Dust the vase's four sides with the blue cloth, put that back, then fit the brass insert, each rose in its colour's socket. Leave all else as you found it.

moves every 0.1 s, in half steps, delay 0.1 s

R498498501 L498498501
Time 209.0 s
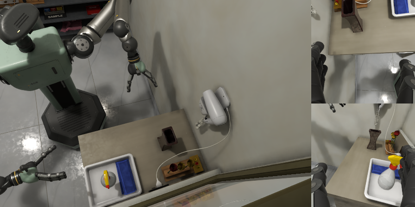C565 R426756289587519545548481415126t500425645i523574647m500574647r477574647e306765304 L519746389532578446405523478126t500576645i523426647m500426647r477426647e488702501

R498496501 L498496501
R499490503e502492499 L499490503e502490499
R499480503e500482500 L499480503e502482499
R499472503e500472500 L497472503e502472499
R496464501e502464499 L496464501e504464499
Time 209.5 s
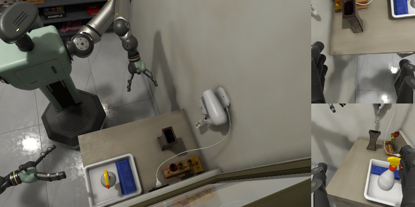C565 R426753289587519545548481414126t500425645i523574647m500574647r477574647e306763304 L520743389532578446405523478126t500576645i523426647m500426647r477426647e488700501

R496456501e502458499 L498456501e503458497
R499450503e503456497 L498450501e503456497
R499448503e503456497 L499448503e501456497
R498454501e502458499 L499454503e501458497
R498460501e502460499 L499460503e504460499
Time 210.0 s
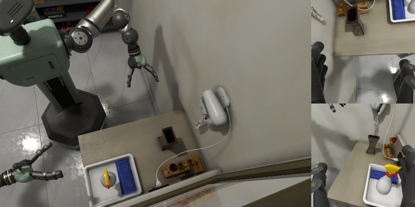C565 R426740289587519545548481415126t500425645i523574647m500574647r477574647e307752304 L520731389532578446405523478126t500576645i523426647m500426647r477426647e487689501

R498456501e502458499 L498456501e503458497
R499456503e502458499 L498456501e503458497
R499460503e500460500 L497462503e502460499
R499460503e502460499 L497460503e502460499
R496458501e502460499 L498458501e504458499
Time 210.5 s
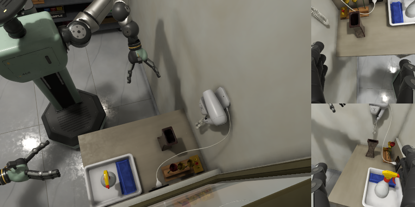C565 R426729289587519545548481415126t500425645i523574647m500574647r477574647e307740304 L519720389532578446405523478126t500576645i523426647m500426647r477426647e487678501

R496458501e502460499 L498458501e503458497
R498458501e502458499 L498458501e503460497
R499460503e502460499 L499460503e502462499
R499458503e502460499 L499458503e502460499
R499458503e502458499 L497458503e502458499
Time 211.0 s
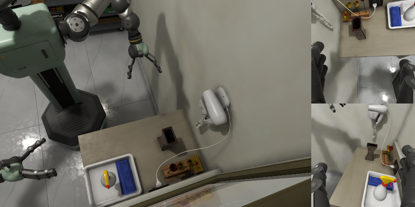C565 R426718289587519545548481415126t500425645i523574647m500574647r477574647e307729304 L520709389532578446405523478126t500576645i523426647m500426647r477426647e488667501

R496456501e502458499 L496458501e503458497
R496458501e502460499 L498458501e503458497
R498460501e502460499 L498458501e503460497
R499462503e502460499 L499462503e504462499
R499458503e502458499 L499458503e502460499
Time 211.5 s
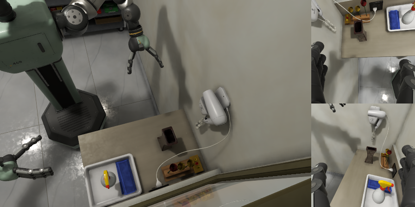C565 R426707289587519545548481415126t500425645i523574647m500574647r477574647e307718304 L520698389532578446405523478126t500576645i523426647m500426647r477426647e487656501

R499458503e502460499 L497458503e502460499
R496458501e502460499 L497458503e503460497
R496458501e502460499 L496458501e503460497
R498460501e502460499 L498460501e503460497
R499460503e502460499 L498460501e503460497
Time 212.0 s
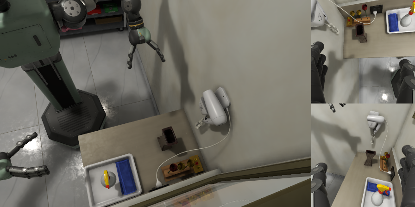C565 R426696289587519545548481415126t500425645i523574647m500574647r477574647e307708304 L519687389532578446405523478126t500576645i523426647m500426647r477426647e487645501

R499462503e500460500 L499462503e504460499
R497466503e501460502 L497468503e502462499
R496476501e501470502 L497476503e502470499
R498486501e502484499 L499484503e504482499
L498492501
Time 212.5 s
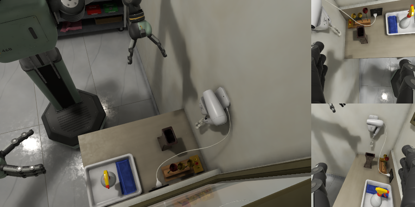C565 R426688289587519545548481415126t500425645i523574647m500574647r477574647e306697304 L520679389532578446405523478126t500576645i523426647m500426647r477426647e487635501

hold
hold
R497496503
hold
B501500502
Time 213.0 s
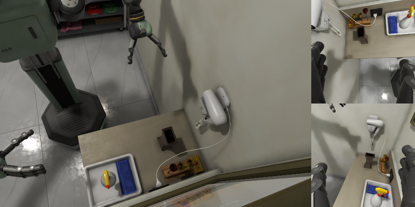C565 R426688289587519545548481415126t500425645i523574647m500574647r477574647e306697304 L520678389532578446405523478126t500576645i523426647m500426647r477426647e488635501

B503502509
B507505521
B512508535
B516510547
B520512558
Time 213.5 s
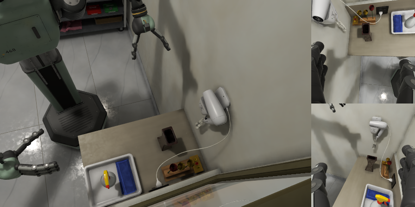C565 R439688291584518552555481418126t500425645i523574647m500574647r477574647e317697298 L525678398536578448407523470126t500576645i523426647m500426647r477426647e486635505

B522514566
B523516571
B524517574
B525517576
B524516573
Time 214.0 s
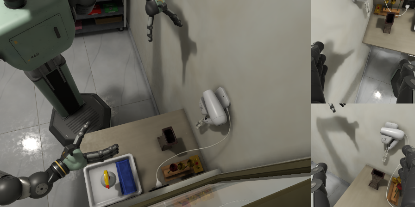C565 R485688305567519572574481435126t500425645i523574647m500574647r477574647e362697281 L540678430548578459418523448126t500576645i523426647m500426647r477426647e475635524

B522515567
B520513560
B517511551
B513508540
B508506526
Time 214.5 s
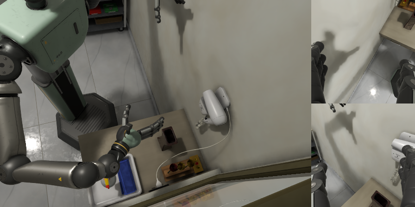C565 R521688328549519585587481454126t500425645i523574647m500574647r477574647e409697275 L547678462556578471432523430126t500576645i523426647m500426647r477426647e459635538

B504503513
hold
hold
hold
hold
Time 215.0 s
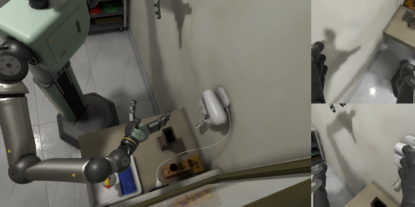C565 R525688331546519587588481457126t500425645i523574647m500574647r477574647e419697276 L546678467557578473435523428126t500576645i523426647m500426647r477426647e456635541

hold
hold
hold
hold
hold
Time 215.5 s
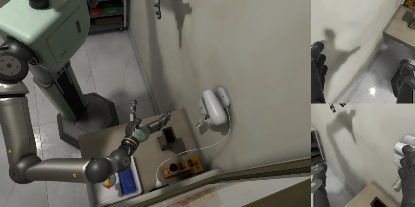C565 R526688332546519587588481457126t500425645i523574647m500574647r477574647e419697276 L546678467557578473435523428126t500576645i523426647m500426647r477426647e456635541

hold
E489503
E464509
E430517
E398525
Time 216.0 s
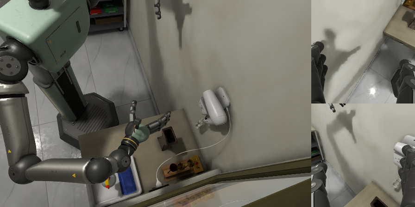C565 R525688331546519587588481457126t500425645i523574647m500574647r477574647e419697276 L546678467557578473435523428126t500576645i523426647m500426647r477426647e456635541

E375530
E368532
E375530
E398525
E433517
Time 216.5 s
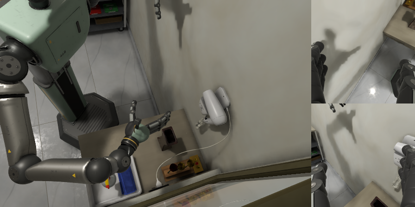C565 R525688331546519587588481457126t500425645i523574647m500574647r477574647e419697276 L546678467557578473435523428126t500576645i523426647m500426647r477426647e456635541

hold
hold
hold
hold
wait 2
R491518492495502506500 L490508500492498509500t500499500i500501500m500501500r500501500
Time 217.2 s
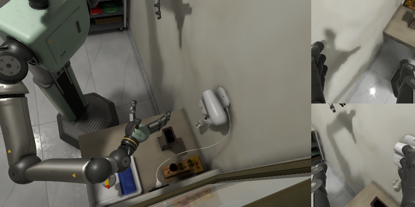C565 R525688331546519587588481457126t500425645i523574647m500574647r477574647e419697276 L546678467557578473435523428126t500576645i523426647m500426647r477426647e456635541

R487542483487506513500t500504500i500496500m500496500r500496500 L481520502481494517500t500496500i500504500m500504500r500504500
R481566472480510520500t500507500i500493500m500493500r500493500 L471532502469490529500t500492500i500508500m500508500r500508500
R478586464475512527500t500510500i500490500m500490500r500490500 L464540502461486538500t500490500i500510500m500510500r500510500
R475594461472514529500t500510500i500490500m500490500r500490500 L461546502456484541500t500489500i500510500m500510500r500510500
R476596458471514527500t500509500i500489500m500489500r500489500 L461548502456486541500t500491500i500510500m500510500r500510500
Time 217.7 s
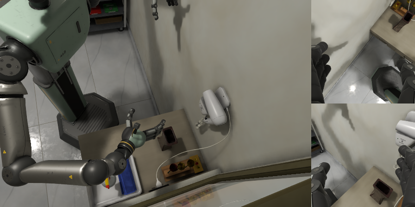C565 R522702325548537580587487453118t500431645i523567647m500567647r477567647e415694274 L541685466543581460438494422117t500569645i523434647m500434647r477434647e451639542

R476596458469514529500t500507500i500489500m500489500r500489500 L461548502454486542500t500493500i500504500m500504500r500504500
R476596458470514530500t500506499i500489499m500489499r500489499e496476491 L463548501454486542500t500494500i500504500m500504500r500504500
R476598458470516530500t500506499i500489499m500489499r500489499e498476491 L465548497454486542500i500499500m500499500r500499500
R477598457472518529500t500507500i500496500m500496500r500496500e502478493 L468548491456486541500t500495501i500506500m500506500r500506500
R476598458472524529500t500508499i500496500m500496500r500496500e499486496 L472548486457484543500t500504499i500501500m500501500r500501500
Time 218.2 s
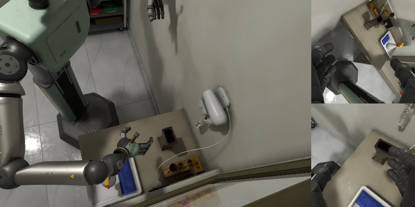C565 R517730313543568559582496443091t500442645i523550646m500550646r477550646e412690272 L531698465520569431462440429098t500558646i523442647m500442647r477442647e443648543

R474594457472530526500t500509499i500497500m500497500r500497500e497500500 L477546480459484542500t500501499i500503500m500503500r500503500
R474596457471532525500t500501500e501512504 L480550467463480541500t500499500
R474596457473532523500t500515500i500489500m500489500r500489500 L486554455474474538500t500482501i500509501m500509501r500509501
R476598455471534525500t500501500i500499500m500499500r500499500 L493558432490466536500t500499500i500501500m500501500r500501500
R476596455471534525500t500503500 L503558415504462535500t500498500i500501500m500501500r500501500e538534504
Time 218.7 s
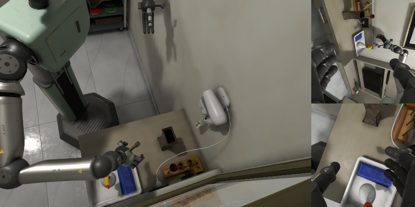C565 R511757300535589527565498424077t500450645i523544646m500544646r477544646e412690272 L526712458513546412502411454091t500556646i523446647m500446647r477446647e442658544

R476596455473532523500 L514554403511462532500t500505499i500497499m500497499r500497499
R476598455474532525500 L522548400512464529500t500503499
R477596457474532525500 L525546401511466527500
R480592460473530523500 L528546398511466527500
R484568469478524517500 L529542400511466524500
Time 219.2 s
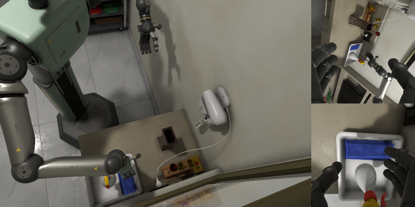C565 R504784287517598495540489409074t500453645i523545646m500545646r477545646e422698277 L531727432525557422543421457091t500555645i523446647m500446647r477446647e464664545

R487544480486516511500 L528542401511466524500
R490522490492508506500 L526542399511466527500
L525542398511466527500
L527542397509466526500
L527542397509466526500e631494345
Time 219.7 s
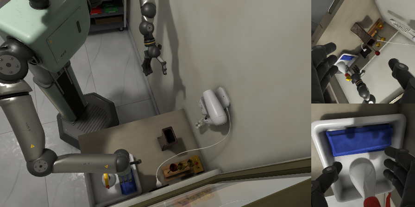C565 R502795282506598482529481406074t500453645i523545646m500545646r477545646e428703282 L540741403531572438576442470092t500556645i523446646m500446646r477446646e518666517

L526542399509466528500e606492339
L528542398509466528500e586494339
L528542398511466527500
L528542401511468527500
L528544401509468528500
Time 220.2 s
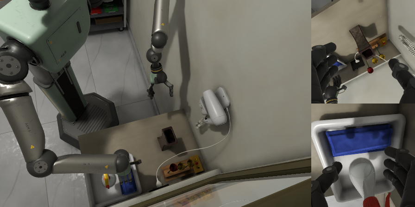C565 R502795282506598482529481406074t500453645i523545646m500545646r477545646e428703282 L548752378528584453593464491092t500556645i523446646m500446646r477446646e537665483

L528544401508466527500
L529544400509466526500
L529542403509466526500
L526540409508468524500
L525536421507472522500
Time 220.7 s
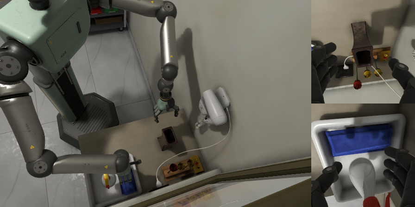C565 R502795282506598482529481406074t500453645i523545646m500545646r477545646e428703282 L557766348516594469597491521092t500556645i523446646m500446646r477446646e537674437

L519522445504480515500
L511512469503488508500
L507504490
hold
hold
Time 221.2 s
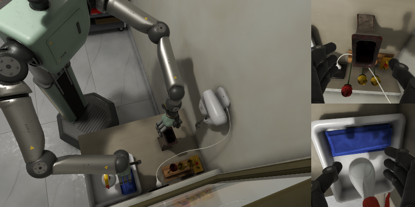C565 R502795281506598482529481406074t500453645i523545646m500545646r477545646e428703282 L561771336509596475594500534092t500556645i523446646m500446646r477446646e532677422

hold
hold
hold
L498496504
R498496504 L498496507
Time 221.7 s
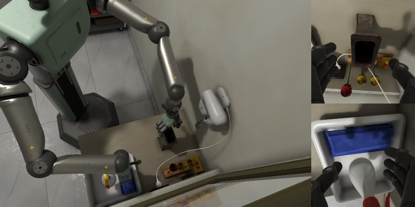C565 R502795281506598482529481406074t500453645i523545646m500545646r477545646e428703282 L561771337509596474594500533092t500556645i523446646m500446646r477446646e532677423

hold
hold
hold
R505522496507500502500 L504514492
R510548490512500503500 L511530482
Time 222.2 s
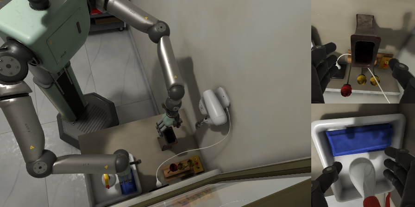C565 R502796282506598482529481406074t500453645i523545646m500545646r477545646e428703282 L561771337510596474594500534092t500556645i523446646m500446646r477446646e532677423

R512568486518500504500 L512542476
R512576483519500505500 L513542477
R510570487516498505500 L506540485
R508558491512498503500 L504538492
R503546498506500501500 L502536499
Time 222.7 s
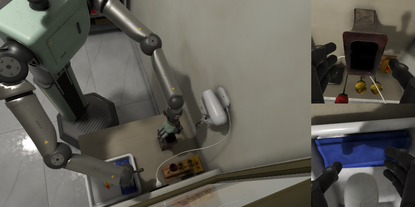C565 R506815277501600498531498405074t500453645i523545646m500545646r477545646e439708290 L564783331509596475594500533092t500556645i523446646m500446646r477446646e524683411

R498538501 L498532501
R496528501 L497516502
R497518502500500500500 L495504504
R497508502
hold
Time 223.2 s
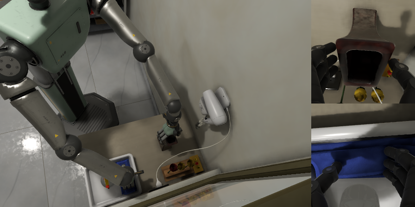C565 R506822277500600500531500405074t500453645i523544646m500544646r477544646e447710298 L565789330510596474594500533092t500556645i523446646m500446646r477446646e516688404

Rt500501500r500501501
Ri500502501m500502501r500502501
hold
Rt500502500i500498501m500498501r500498501 L498496504t500497500i500502500m500502500r500502500
R494504505t500505500i500495500m500495500r500495500 Lt500493500i500505500m500505500r500505500
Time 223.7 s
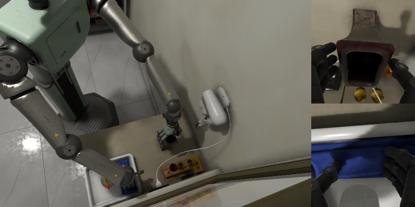C565 R506822277501600499531499405074t500453645i523544646m500544646r477544646e447711298 L565789330510596474594500533092t500556645i523446646m500446646r477446646e516689404

R494500505i500495500r500495500 Lt500494500i500505500m500505500r500505500
Rt500505500i500495500m500495500r500495500 Lt500496500i500505500m500505500r500505500
Rt500505500i500495500m500495500r500495500 Li500505500m500505500r500505500
Rt500505500i500495500m500495500r500495500 Li500505500m500505500r500505500
Rt500505500i500495500m500495500r500495500 Lt500498500i500505500m500505500r500505500
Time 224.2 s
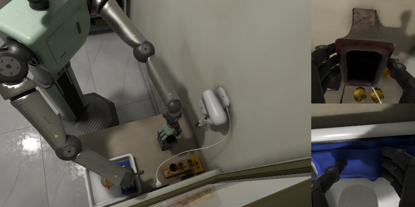C565 R507822276501600499531499405065t500457645i523539646m500539646r477539646e446710298 L565789330510596474594500534079t500550645i523453646m500453646r477453646e517689404

Rt500505500i500495500m500495500r500495500 Lt500497500i500505500m500505500r500505500
Rt500505500i500495500m500495500r500495500 Lt500496500i500505500m500505500r500505500
Rt500505500i500495500m500495500r500495500 Lt500496500i500505500m500505500r500505500
Rt500505500i500495500m500495500 Lt500496500i500505500m500505500r500505500
Rt500505500r500496501 Lt500496500i500505500m500505500r500505500
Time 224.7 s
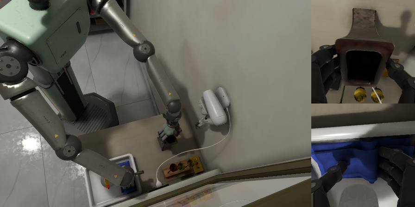C565 R506822276500600500531500405054t500463645i523534646m500534646r477534646e447710298 L565788330510596474594500534069t500547645i523460646m500460646r477460646e517688404

Rt500505500i500496501m500496501r500496501 Lt500495500i500505500m500505500r500501500
Rt500505500i500496501m500496501r500496501 Lt500495500i500505500m500505500r500499500
Rt500505500i500496500m500495500r500495500 Lt500495500i500505500m500500501
Rt500505500i500495500m500495500r500495500 Lt500495500i500499500m500499500
Rt500505500i500495500m500495500r500494500 Lt500495500
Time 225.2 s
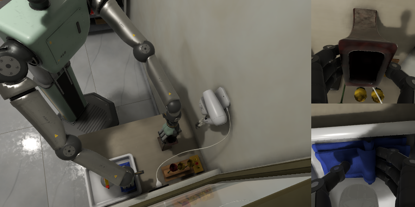C565 R506822276500600500531500405043t500468645i523529647m500529647r477529647e447710298 L565788330510596474594500533060t500541645i523464647m500463647r477461646e517689404

Rt500505500i500495500m500495500r500495500 Lt500486498i500508499m500509499r500508500
Rt500505500i500495500m500495500r500495500 Lt500472493i500519497m500518497r500516498
Rt500505500i500495500m500495500r500495500 Lt500462486i500526494m500526494r500523496
Rt500506500i500495500m500495500r500495500 Lm500524494
Ri500495500m500495500r500495500 Lt500460484i500526493m500526494r500522495
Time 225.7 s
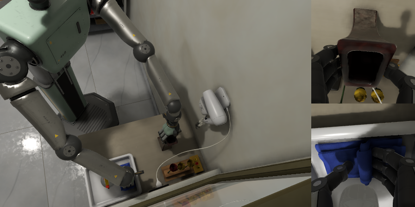C565 R506822276500600500531500405031t500474645i523522646m500522646r477522646e447710298 L565789330510596474594500534055t500537645i523465647m500465647r477464647e517689404

Rt500506500i500495500m500495500r500495500 Lm500525494
Rt500506500i500496500m500496500r500495500 Lr500522495
Ri500496500m500496500r500496500
Rt500506499i500496500m500496500r500496500
Rt500506499i500496500m500496500r500496500
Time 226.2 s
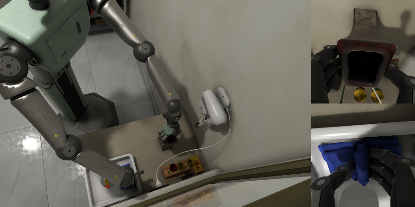C565 R506822276500600500531500405020t500479645i523517646m500517646r477516646e447710298 L565789330510596474594500534054t500537645i523465646m500465647r477464646e517689404

Ri500496500m500495500r500496500
Rt500501500i500496500m500495500r500495500
Ri500495500m500494500r500495500
Ri500495500m500494500r500495500
Ri500495500m500493499r500494500
Ri500494500m500498499r500494500
Rr500494499
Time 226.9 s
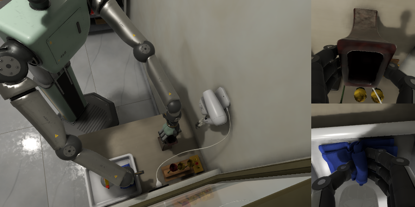C565 R506822276500600500531500405016t500479646i523511647m500513647r477510647e447710298 L565789330510596474594500533054t500537645i523465646m500465647r477464646e517689404

Ri500494499r500493499
Ri500493499r500493499
Rr500498499
Ri500493499
Rt500509497i500495498m500497499r500494498
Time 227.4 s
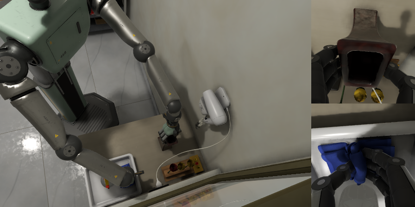C565 R506822276500600500531500405017t500478646i523506648m500513647r477508647e447710298 L565789330510596474594500534054t500537645i523465646m500465647r477464646e517689404

Rt500524490i500488494m500489496r500486494
Rt500536480i500481489m500482492r500479490
Rt500538476i500479488m500480490r500478488
Rt500537477r500479489
Ri500481490
Rm500480491
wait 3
R498476511494500499500 L495472506
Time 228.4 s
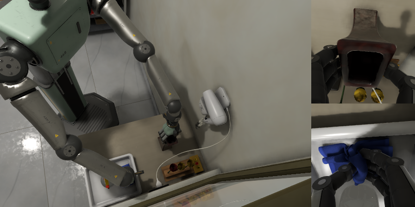C565 R506822276500600500531500405012t500482644i523503646m500512646r477504646e447710298 L565789330510596474594500533054t500537645i523465646m500465647r477464646e517689404

R499448516490500497500 L495448506498502501500
R501426517486500495500 L496426508497506500500
R502418519485500494500t500535478e467474460 L488414511494514499500e547448545
R503414518485496494500 L484400515489532498500e554438564
R501412517486490491500 L479396521485548497500e552438578
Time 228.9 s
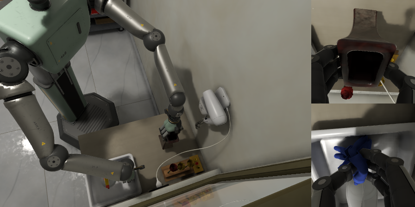C565 R507807280504599490531489406012t500483644i523503646m500512646r477504646e436707288 L563773330508595471597500526054t500537645i523465646m500465647r477464647e527680414

R493404518488470484500 L474406525482556493500
R485394517490450477500 L469420526482562489500
R479390516491442472500i500481489 L468436524479568483500
R479390519491440472500t500534479 L470452523479568479500
R483390523489438473500 L474460525477568477500
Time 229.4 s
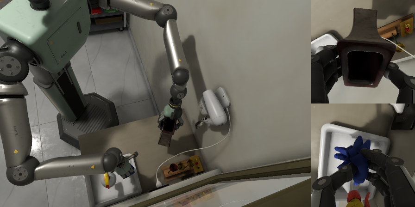C565 R504780284528595486559471425012t500483644i523504646m500513647r477504646e416697275 L556752336497589454595488470054t500537645i523465646m500465647r477464647e538666437

R489394528491438472500 L473462528477568477500
R495400534490438470500 L473462528477570477500
R502402539487438470500 L473462528476570475500e504474542
R509408548483440468500 L472462526475568474500
R516414553483442465500e456466498 L471462527477566470500
